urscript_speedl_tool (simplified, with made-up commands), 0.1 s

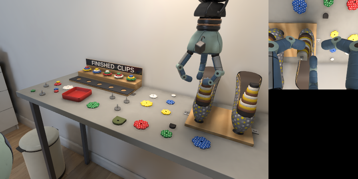R 200 172 470, 0 100 0, -52 0 86, 36, tips 0 -26 132, 23 13 133, -22 13 133. Base. Camera 1136, 1 40 92, 100 -2 0

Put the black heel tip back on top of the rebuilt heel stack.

speedl(in_tool([0.105, 0.040, 0.188, 0.00, 0.00, 0.00]), a=5)
rq_move(200)
set_thumb([0.000, 0.026, -0.009])
set_index([-0.040, -0.025, -0.020])
set_middle([0.041, -0.026, -0.010])
set_base([0.000, 0.000, 0.00])
